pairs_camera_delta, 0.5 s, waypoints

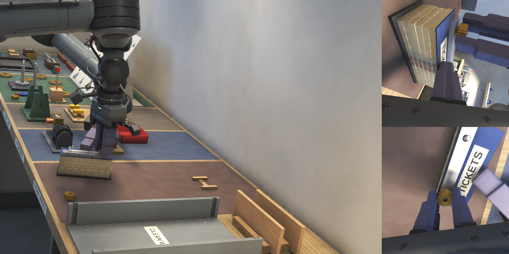R -222 54 1481, -15 95 28, -60 -32 74, 23. L -272 49 1520, -29 54 -79, 6 -82 -58, 0. Base. Camera 577, 15 -95 -28

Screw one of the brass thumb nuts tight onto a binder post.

R: position x=+0 y=+0 z=+0 rotation rx=+1.7 ry=-10.9 rz=-3.2 grip=+15 | L: position x=-1 y=+3 z=+1 rotation rx=+0.6 ry=-0.1 rz=+0.1 | base forward=+0 left=+0 turn_left=+0.0
